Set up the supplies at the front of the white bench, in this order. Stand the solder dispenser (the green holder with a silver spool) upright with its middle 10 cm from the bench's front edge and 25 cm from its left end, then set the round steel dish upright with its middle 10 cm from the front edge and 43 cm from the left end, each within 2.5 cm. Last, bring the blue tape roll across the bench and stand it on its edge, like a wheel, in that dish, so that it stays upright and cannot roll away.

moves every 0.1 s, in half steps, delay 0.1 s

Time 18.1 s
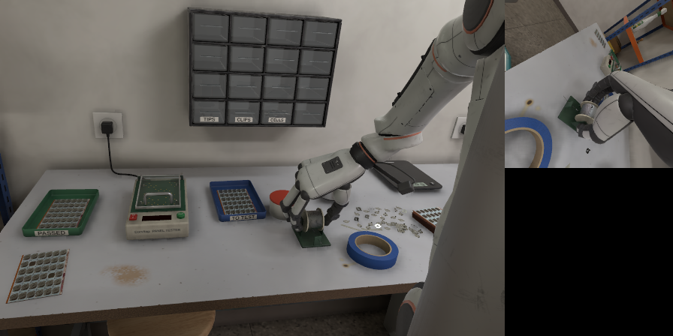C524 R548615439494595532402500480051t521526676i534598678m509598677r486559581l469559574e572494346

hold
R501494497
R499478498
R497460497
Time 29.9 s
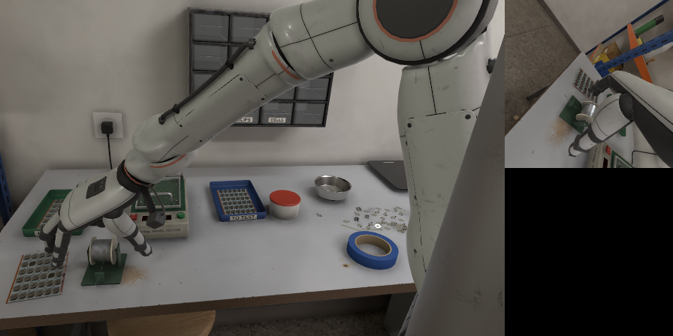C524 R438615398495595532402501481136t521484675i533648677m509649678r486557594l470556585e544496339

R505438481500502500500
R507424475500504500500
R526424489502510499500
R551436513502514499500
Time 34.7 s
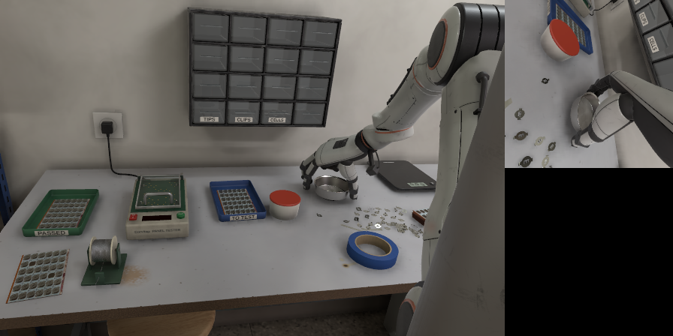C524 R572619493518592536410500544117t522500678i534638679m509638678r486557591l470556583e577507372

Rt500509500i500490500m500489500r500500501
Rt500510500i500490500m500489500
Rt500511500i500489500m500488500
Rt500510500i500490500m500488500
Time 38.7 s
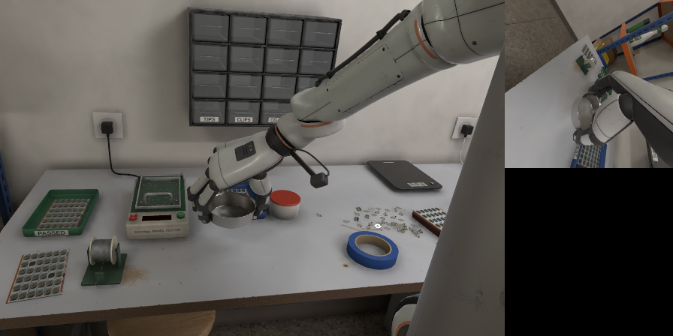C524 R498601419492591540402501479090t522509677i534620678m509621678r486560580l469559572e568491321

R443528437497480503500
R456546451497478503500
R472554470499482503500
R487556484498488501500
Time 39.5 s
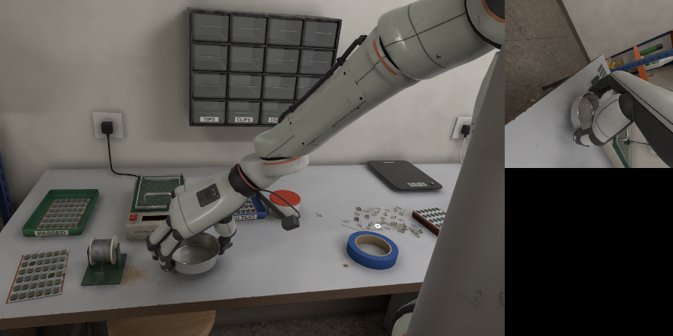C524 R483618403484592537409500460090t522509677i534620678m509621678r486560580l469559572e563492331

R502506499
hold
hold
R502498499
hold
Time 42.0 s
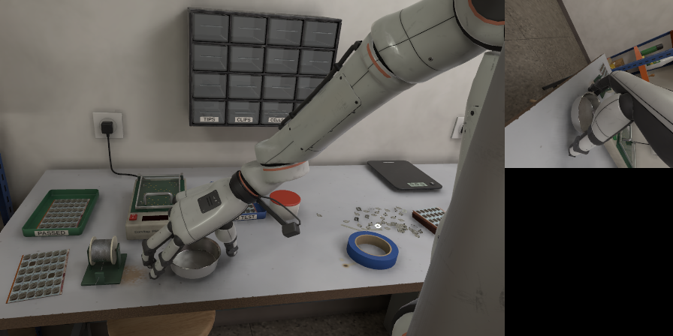C524 R483620404484592537409500460136t521484675i534649677m509649678r486557593l470556583e562492331

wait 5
R502498499
hold
hold
R502498499
R502496499
R504488494
R506472489
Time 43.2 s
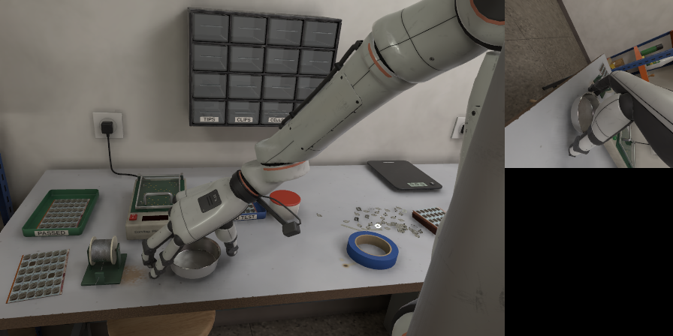C524 R483619403484592537409500460136t521484675i534649677m509649678r486557594l469555585e563491330

R509454481
R511438476500502500500
R514428472500508500500
R520422470497516499500
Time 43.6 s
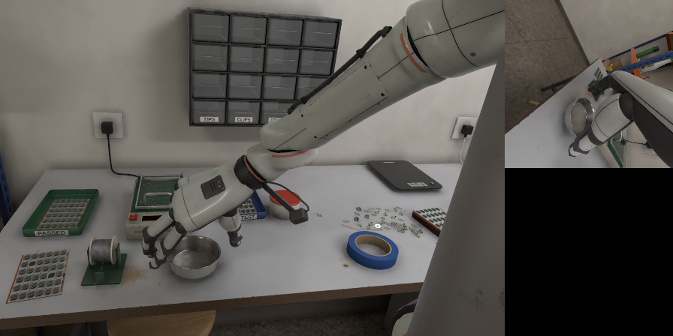C524 R485609399484591537408500461136t521484675i534649677m509649678r486557594l469555585e568491322

R539428479496522500500
R568446495496524500500
R589468510497522499500
R600484521497520499500
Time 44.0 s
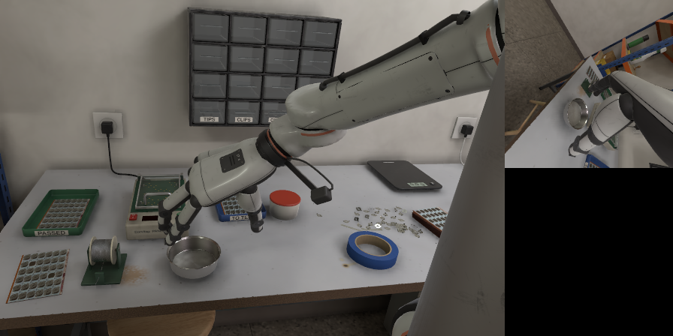C524 R496595396489592538403499476136t521484675i534649677m509649678r486557594l469555585e579493303

R601496524497520497500
R603500528497520497500
R601502529497520497500
R601502529498522494500
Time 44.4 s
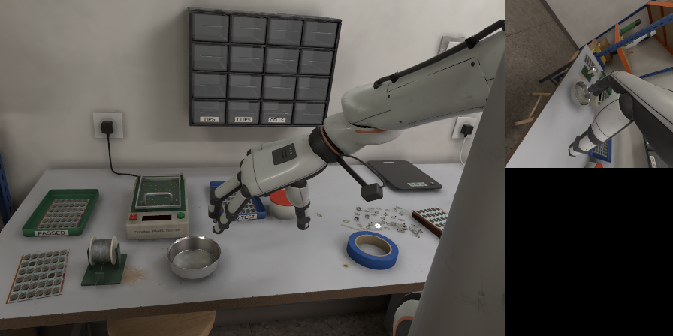C524 R519594401493593537401497490136t521484675i534649677m509649678r486557594l469555585e576496292

R601502529498522494500
R603500528497522497500
R603500528497522497500
R603502528498520494500
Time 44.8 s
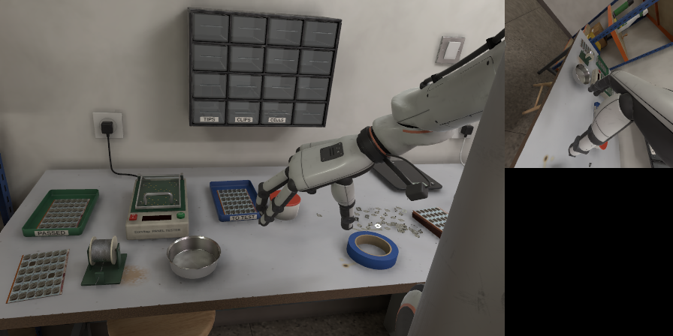C524 R541594406499593536400497506136t521484675i534649677m509649678r486557594l469555585e566496291

R602506531498520494500
R600512532496522495500
R596524533497522497500
R590538534498522496500
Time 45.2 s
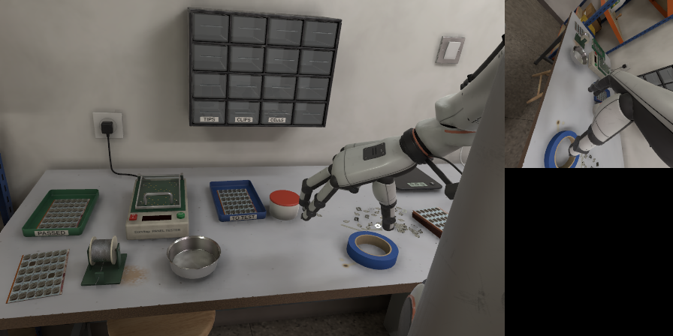C524 R566597413505594533403498523136t521484675i534649677m509649678r486557594l469555585e561493303

R577548533498522494500
R557552528498520494500
R540546522498516496500
R526534515501510497500
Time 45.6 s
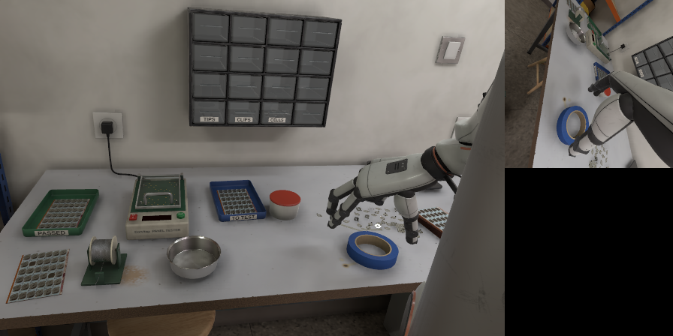C524 R579607419511595530407499536136t521484675i534649677m509649678r486557594l469555585e565491315

R513520510501506497500
hold
R500502500
hold
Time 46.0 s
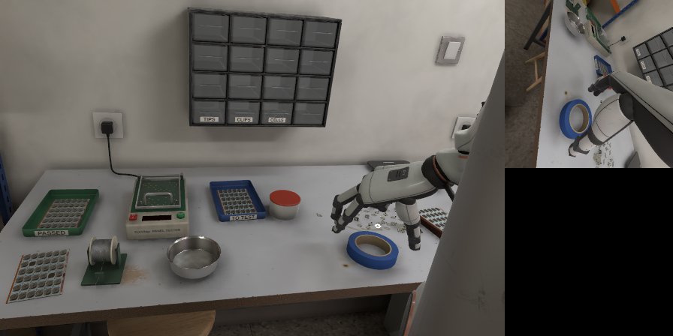C524 R581610421513595530408500539136t521484675i534649677m509649678r486557594l469555585e566491317

hold
hold
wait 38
R502514504t500506501i500499500m500499500
R504530509t500507502i500495501m500495500
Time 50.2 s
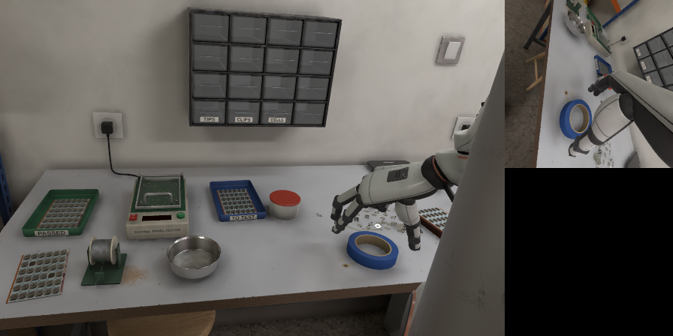C524 R581611421513595530408500539136t522486675i534648677m509649678r486557594l469555585e566491318

R507540512i500494501
R507540512i500497501m500499500
R506534508t500505501i500498501m500500501r500500499l501500499
R502522506t499500500i500499500m500498500r499500500l501500500
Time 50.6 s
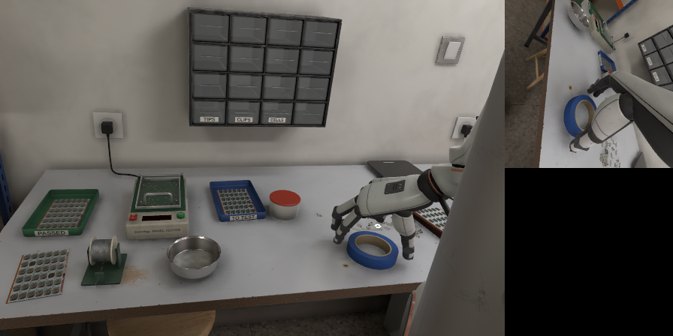C524 R582620424513595530408500539131t522492677i534643678m509645678r486557594l470555584e571491326

R501510502t500503501i500498500r500500499
R500502500t500507501i500497500m500494500r500501496l500501497
Rt500499499i500501499m500499500r500500501l500500501
Rt500496499l500500501
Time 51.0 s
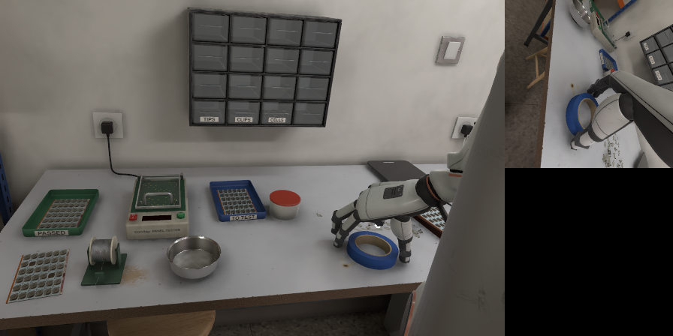C524 R582621424513595530408500539122t521497678i534640679m509641678r486558591l470556583e571491328

Rt500497499i500499500m500498500
Rt500506500i500492500m500491500
Rt500511500i500487500m500488500
Rt500510500i500488500m500488500
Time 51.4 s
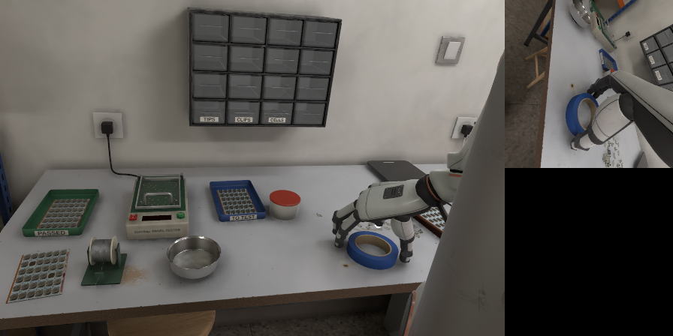C524 R582621424513595530408500539113t521499677i533634678m509633678r486557594l470556585e571491328

Rt500510499i500488500m500488500
Rt500501500i500498500m500499500r500500499
Rt500509501i500497501m500496500r500501497l501500497
Rt500518501i500495501m500493499r500500496
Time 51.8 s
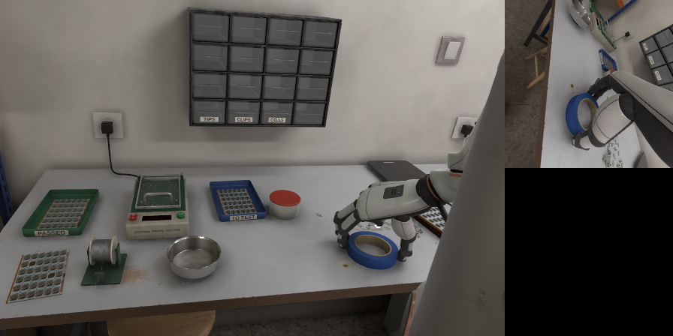C524 R582621424512595530408500539106t522501676i533628678m509629678r486557594l470556585e571491328

Rt500521501i500493501m500491499r500500496l501501496
Rt500521500i500490500m500489499r500500496l501501496
Rm500488499r500500496
Rr500501496l500501497
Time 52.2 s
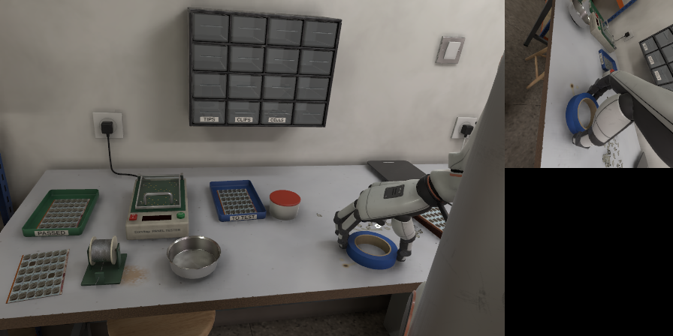C524 R582621424512595530408500539103t522504677i533628678m509629678r486557588l470557579e571491328

Rr500501496l500501497
R500498500
R500482500r500501496l500501497
R497462499498500501500
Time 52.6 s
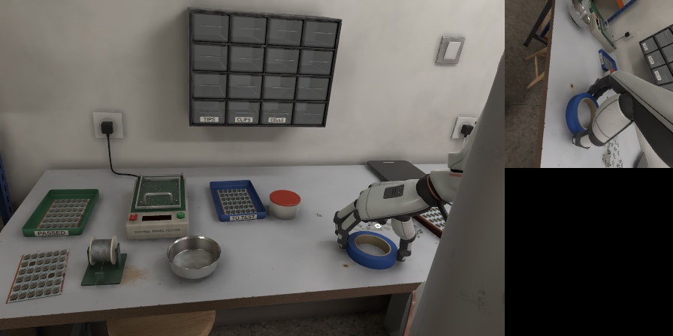C524 R582620424512595530408500539103t522504677i534627678m509629678r486558583l470558575e571491327

R488448498492502506500r499501497l500501497
R478442500486506513500
R472442501477508518500r499502498
R467442499474510522500
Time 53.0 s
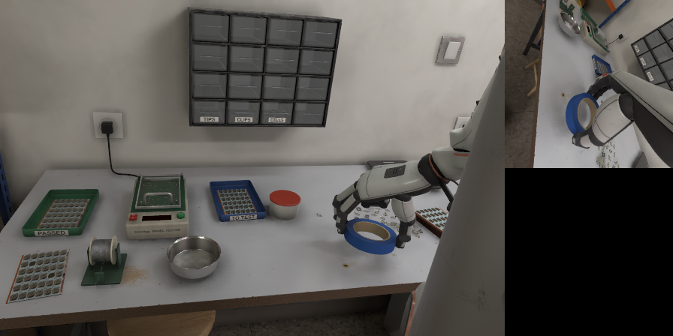C524 R579609423507597522409497542103t522504677i534627678m509629678r486559581l469559573e569491323

R457452496473512524500
R446462495473512524500
R434472493471512525500
R422480490471510525500
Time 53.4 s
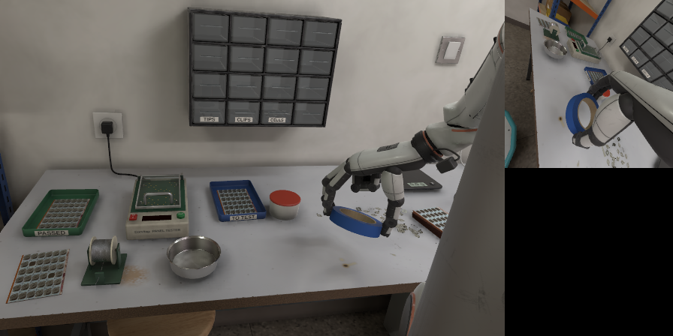C524 R567600421491600502414491551103t521504677i534627678m509628678r485560580l469559572e569491323

R417488487473510524500
R417494487474512526500
R421496488474512526500
R423496487474512526500
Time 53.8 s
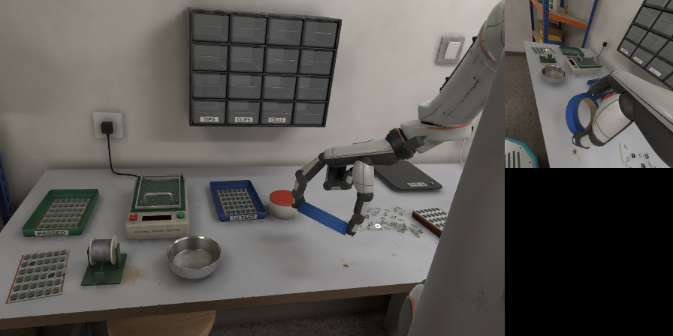C524 R548597418473595483421488560103t521504677i534627678m509628678r485560580l469559572e570491327

R423498487474512526500
R421498488474512526500
R421498488473512524500
R423498487473512524500
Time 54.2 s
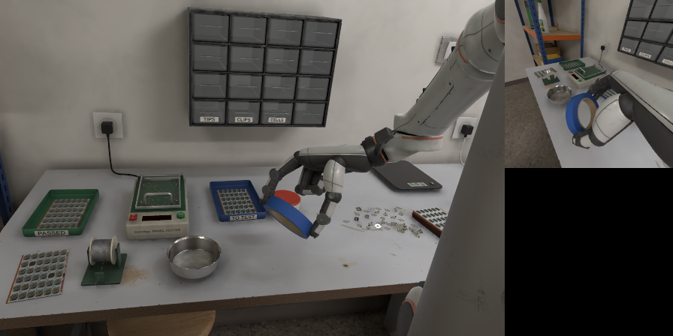C524 R530596414455583468428488569103t521504677i534627678m509628678r485560580l469559572e570491331

R424500484474512526500
R422500485474514526500
R420504486473514524500
R419508484473514524500
